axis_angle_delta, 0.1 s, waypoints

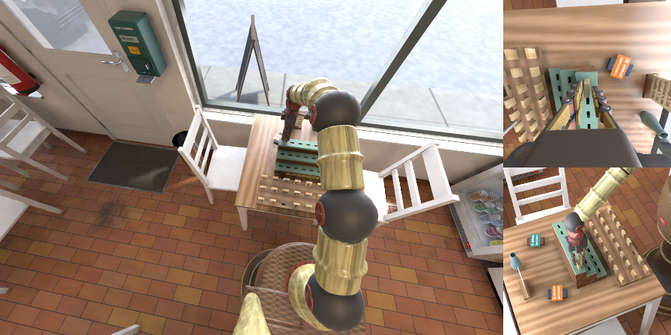R 753 133 945, -1 0 -100, 100 1 -1, 19. Base. Camera 48 205 1756, 50 9 -86, 18 -98 0

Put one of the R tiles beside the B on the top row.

position: -0.8 -1.2 5.0; rotation: 0.23 -0.18 -0.96 0.7
base: 0.1 0.1 0.0
